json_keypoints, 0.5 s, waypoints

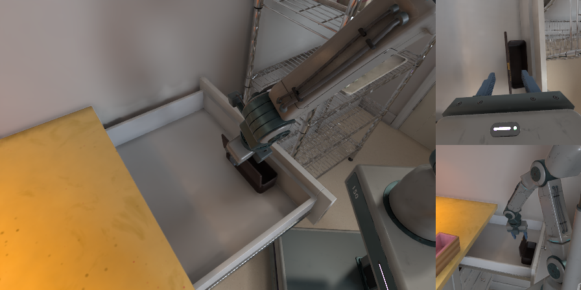R 462 -117 150, 7 -38 -92, -79 -59 19, 58. Camera 521 281 651, 2 -64 -77, -100 -5 2
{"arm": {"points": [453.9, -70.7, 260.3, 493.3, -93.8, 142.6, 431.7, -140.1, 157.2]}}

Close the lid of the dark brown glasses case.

{"arm": {"points": [460.8, -93.1, 225.4, 489.1, -124.4, 110.3, 449.6, -154.1, 119.6]}}
